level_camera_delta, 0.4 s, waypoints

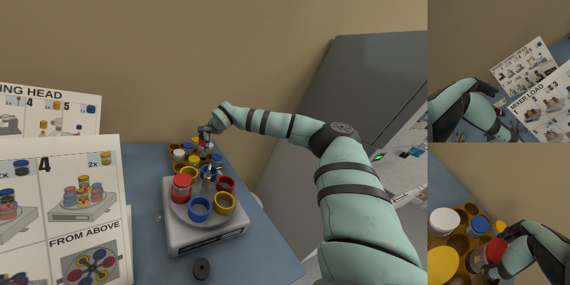R 17 320 534, -1 100 0, -37 0 93, 38, tips 13 11 105, 18 62 105, 3 61 105. L -390 -38 -17, 0 100 0, 60 0 -80, 81, tips 13 10 103, 18 -89 104, 3 -90 105. Base. Head -38 15. Camera 416, 10 49 87, 98 -19 0

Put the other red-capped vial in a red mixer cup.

R519429452500495499485t501516498i499490498m501494499 L500500500
